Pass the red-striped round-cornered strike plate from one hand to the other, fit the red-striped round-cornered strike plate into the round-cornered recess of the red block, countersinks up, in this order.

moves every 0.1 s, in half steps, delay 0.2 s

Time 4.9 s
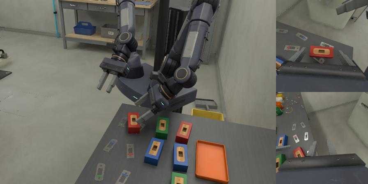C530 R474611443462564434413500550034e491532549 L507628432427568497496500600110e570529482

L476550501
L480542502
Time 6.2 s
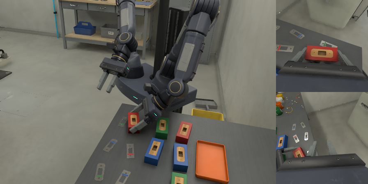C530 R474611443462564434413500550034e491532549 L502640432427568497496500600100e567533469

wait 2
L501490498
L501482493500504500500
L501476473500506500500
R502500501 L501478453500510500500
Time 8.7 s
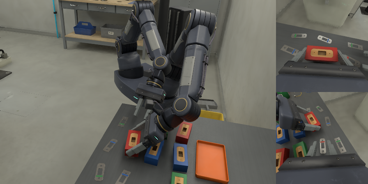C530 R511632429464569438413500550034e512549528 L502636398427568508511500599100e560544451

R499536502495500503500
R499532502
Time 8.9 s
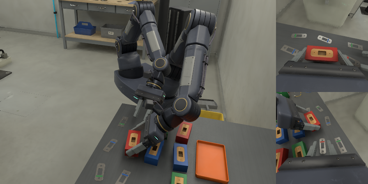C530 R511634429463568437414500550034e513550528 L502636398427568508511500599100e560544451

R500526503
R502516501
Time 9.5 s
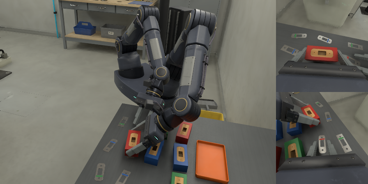C530 R511642428462566435414500550034e518554526 L502636398427568508511500599100e560544451

R500500503500502500489
hold
hold
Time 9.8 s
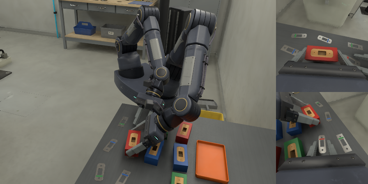C530 R511642428462566435414500550034e518554526 L502636398427568508511500599100e560544451

hold
hold
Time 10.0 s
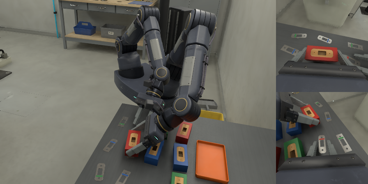C530 R511642428462566436414500551034e518554526 L502636398427568508511500599100e560544451

hold
hold
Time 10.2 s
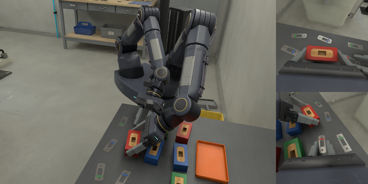C530 R511642429462566436414500551025e518554526 L502636398427568508511500599100e560544451

hold
R497500500498496499500
R495500496498492499500
R491500493500484500500
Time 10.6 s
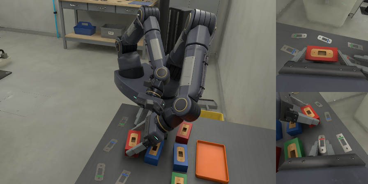C530 R511642429462566436414500551025e518554526 L502636398427568508511500599100e560544451

R486500486500474500500
R484500482500466500500
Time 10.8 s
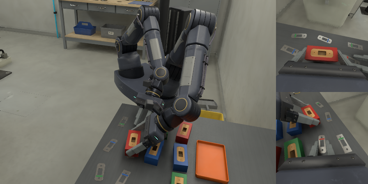C530 R511642428464566434413500549025e518554526 L502636398427568508511500599100e560544451

R484500482500464500500
R488502483500462500500
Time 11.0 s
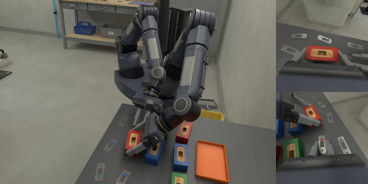C530 R509642427469566432409500541025e516553526 L502636398427568508511500599100e560544451

R490502484498464499500
R490502487498464499500
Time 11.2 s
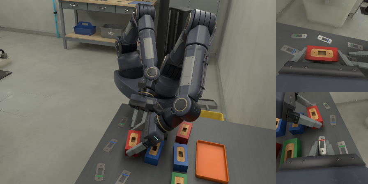C530 R508642424478566428405500530025e512552525 L502636398427568508511500599100e560544451

R490502487500464500500
R491500488500462500500
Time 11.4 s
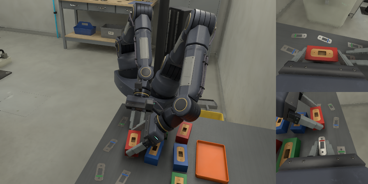C530 R507642422487566426402500517025e510552525 L502636398427568508511500599100e560544451

R491500488498464499500
R490500490498464499500
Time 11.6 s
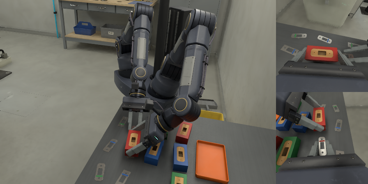C530 R506642421496566425400500505025e511552525 L502636398427568508511500599100e560544451

R489500491498464499500
R489500494498464499500
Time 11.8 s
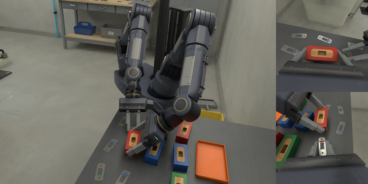C530 R505642419506565425400500492025e509553523 L502636398427568508511500599100e560544451

R491500495500464500500
R490500497500464500500
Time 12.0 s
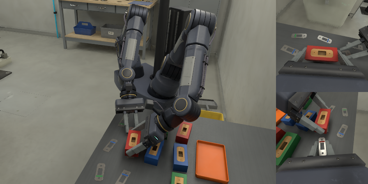C530 R504642418516565426402500479025e504553522 L502636398427568508511500599100e560544451

R488500499500464500500
R484500500498464499500
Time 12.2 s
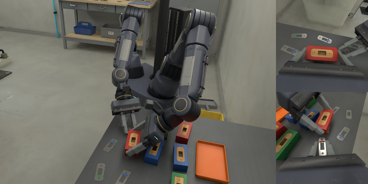C530 R503642417525565428406500467025e499555520 L502636398427568508511500599100e560544451

R483502502498464499500
R481502505500464500500
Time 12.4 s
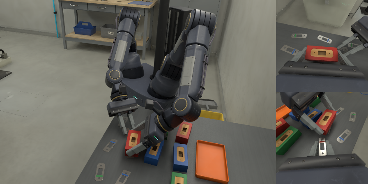C530 R501642417534565432410500455025e495556518 L502636398427568508511500599100e560544451

R481500508500462500500
R478500508500462500500
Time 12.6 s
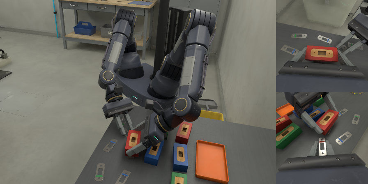C530 R500642417542564436417500445025e491558516 L502636398427568508511500599100e560544451

R475500509500464500500
R474500510500464500500
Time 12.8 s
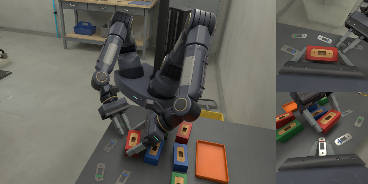C530 R498642417550564442425500434025e487561515 L502636398427568508511500599100e560544451

R472500513500466497500
R469500514500464497500
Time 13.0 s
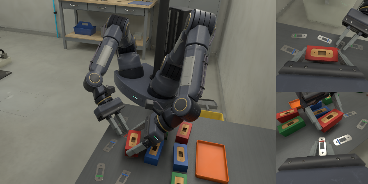C530 R495642418557564449434500425025e483565513 L502636398427568508511500599100e560544451

R467500512500464500500
R467500512500464500500
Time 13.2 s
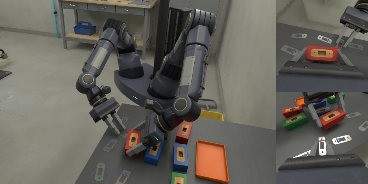C530 R493642419564564457444500417025e478569511 L502636398427568508511500599100e560544451

R465500513500464500500
R467500512500470500500
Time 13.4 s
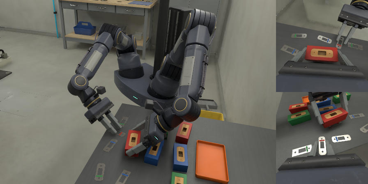C530 R489642420569564465455500411025e474575509 L502636398427568508511500599100e560544451

R473500512500480500500
R483500509500490500500
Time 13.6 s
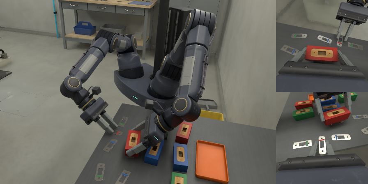C530 R486642421573564474466500406025e470582507 L502636398427568508511500599100e560544451

hold
hold
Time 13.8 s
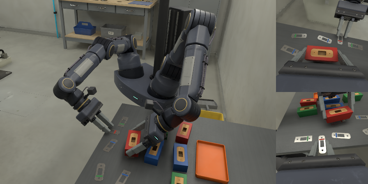C530 R482642422575563480474500403025e466589506 L502636398427568508511500599100e560544451

hold
L501498511
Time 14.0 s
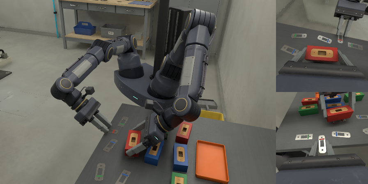C530 R481642423575563481476500403025e465592506 L502636398427568508511500599100e560544451

L501498524500498500500
L503498545500494500500
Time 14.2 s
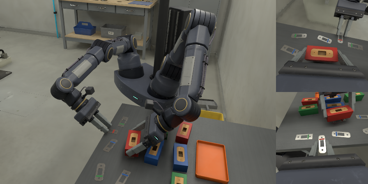C530 R481642423575563481476500403025e465592506 L502636398427568508511500599100e560544451

L502498562500492500500
L503498574500492500500
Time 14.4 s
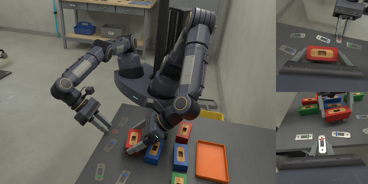C530 R481642423575563481476500403025e465592506 L502636401427568508510500599100e560543452

L502500575500492500500
L503504574500492500500
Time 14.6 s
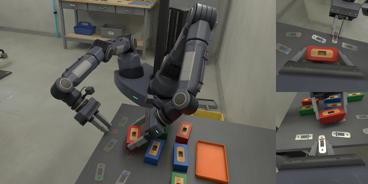C530 R481642423575563481476500403025e465592506 L502636407427568505507500600100e562540456

L503506568500490500500
L504510557500490500500
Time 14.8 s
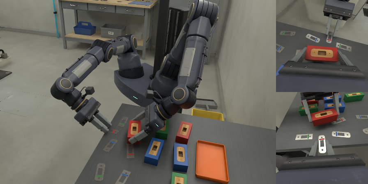C530 R481642423575563481476500403025e465592506 L503636415427568503504500600100e564537460

L503514545500492500500
L502516527500494500500
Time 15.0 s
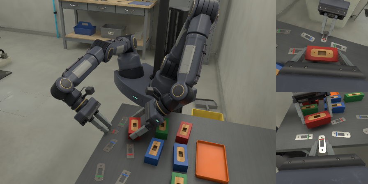C530 R481642423575563481476500403025e465592506 L503637422427568500500500600100e565535464

L499512514500496500510
L499506507
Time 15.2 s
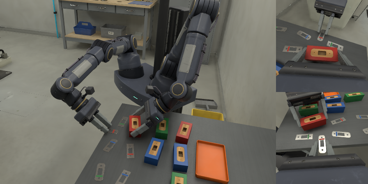C530 R481642423575563481476500403025e465592506 L503639425427568498497500600100e566534466

hold
hold
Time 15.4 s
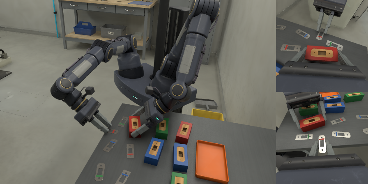C530 R481642423575563481476500403025e465592506 L503640426427568497496500600100e566534466

hold
hold
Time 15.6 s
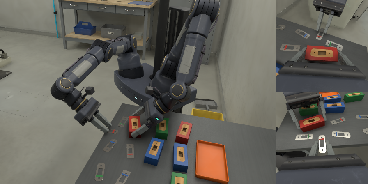C530 R481642423575563481476500403025e465592506 L503640426427568497496500600109e566534466

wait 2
R500500503 L503492502
R499500502500502500506 L506484502
L512470501
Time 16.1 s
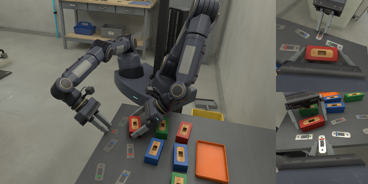C530 R481642423575563481476500403025e465592506 L503640426427568497496500600110e566534466

R500500503 L514462501
R492500507 L517458501493502502500
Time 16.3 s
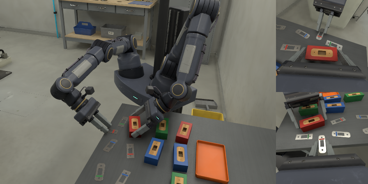C530 R481642423575563481475500403025e465592506 L504639426427568497496500600110e566534467

R484502508 L515460497489506504460
R483506505 L512464491482510506460
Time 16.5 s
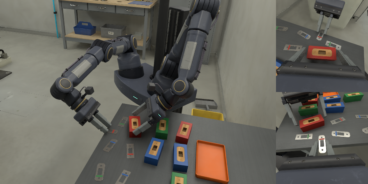C530 R481642423575563481475500403026e465591506 L505635426427568497496500600110e567532471

R490508503499500502491 L507468485479512507460
L503472480477512507500
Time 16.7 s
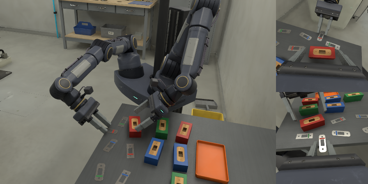C530 R480642423575563481475500403031e464592506 L507631426426567496498504600110e568531474

R504496501 L501474476477512507460
R510488500496498499500 L498476473477510507460
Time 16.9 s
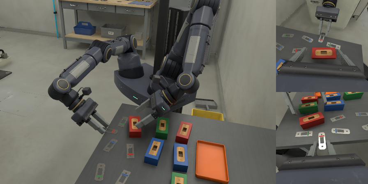C530 R478643424575563481475500403031e464593506 L508628424424565494502511599100e569530476

R518476496490496500500 L497476472477510507463
R535456487477492500500 L496480476479510507500
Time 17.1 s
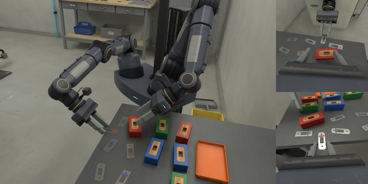C530 R478643423575564481475500403025e464593506 L508626422422563493506519598071e569530476

R550438478466488501497 L498482480481508505500
R559430473458486502500 L500484487486506504500
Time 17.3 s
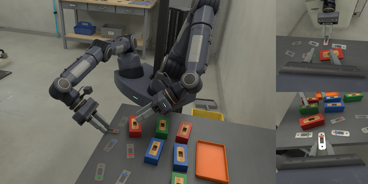C530 R480642423575563480477497403025e464591507 L507624418420560490509527596043e569531476

R555434472459488501500 L502488494490502503500
R542450479469492501500 L501494498
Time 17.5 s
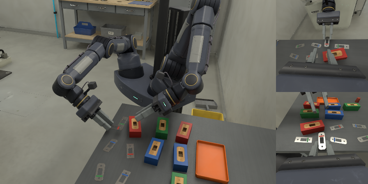C530 R485636420576561476481486403025e467586507 L507622416419558489511534594034e569531475

R528468487479494501500
R514484496
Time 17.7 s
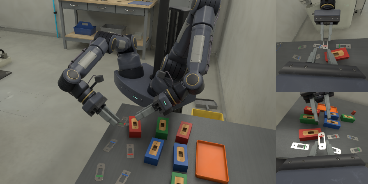C530 R491629417577557471485471405024e469581508 L507621415418556488512537592034e569531475

hold
hold
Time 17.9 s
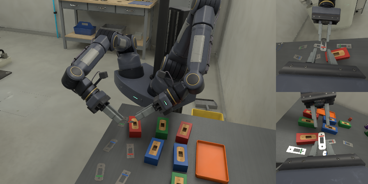C530 R494626415577555468488464408024e471579508 L507621415418556487512538592034e569531475

hold
hold
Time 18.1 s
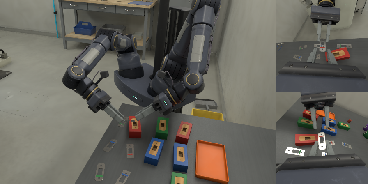C530 R494625415577555468488463408024e471579508 L507621415418556487512537592034e569531475

L488504503
L478510503
L473512502500502500500
L478510503
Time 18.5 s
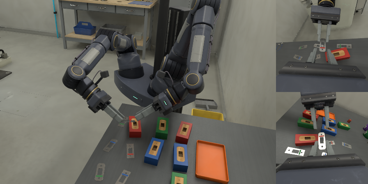C530 R494625415577555468488463408024e471579508 L506621415418556487511538592034e569531475

L483506502
L490504503
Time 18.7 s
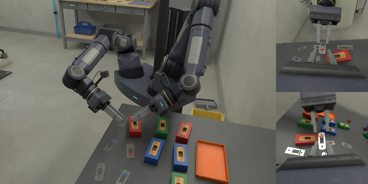C530 R494625415577555468488463408024e471579508 L504623415418556488512537592034e568532473

hold
hold
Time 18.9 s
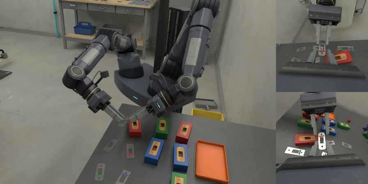C530 R494625415577555468488463408024e471579508 L502623415418556488512537592034e568532471

hold
L500498503500500500487
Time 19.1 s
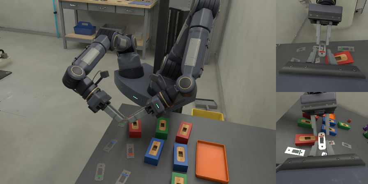C530 R494625415577555468488463408024e471579508 L501624415418556488512537592034e567532471

hold
hold
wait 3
